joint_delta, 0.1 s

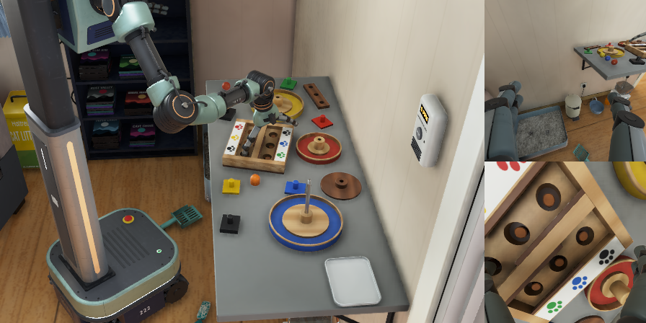R joints -11 46 100 43 -74 11, 419 -453 35, 21 -1 -98, 98 -6 21, 126, tips 0 -102 125, 12 99 131, -12 100 130. L joints -8 44 85 119 -52 -4, 516 335 138, 61 -72 -34, -78 -62 -8, 126, tips 0 75 145, 12 -74 147, -12 -74 147. Torso joints 824. Base. Camera -654 -1602 1213, 50 60 -63, 77 -64 0

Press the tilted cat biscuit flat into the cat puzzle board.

R493499502497515508500t500500500i500503497m500502498 L500500500500500501500 B500500500
